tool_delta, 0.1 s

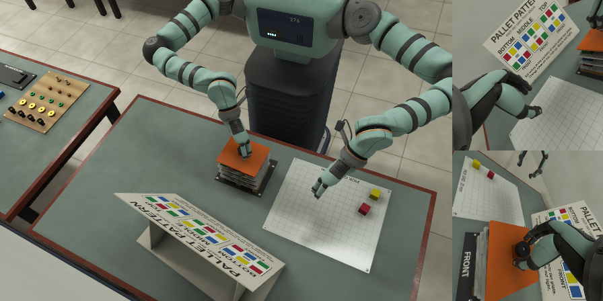R -41 864 584, -1 100 1, 34 1 -94, 42, tips 13 12 104, 18 66 105, 3 67 105. L 172 833 428, -10 99 11, 72 -1 69, 38, tips 13 -14 104, 18 -65 106, 4 -65 105. Base. Camera 1008, -9 83 56, 99 11 0

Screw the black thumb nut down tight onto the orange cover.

R499501500499500449501t500500500m500499500 L499500500500500500501t500500500 B500500500
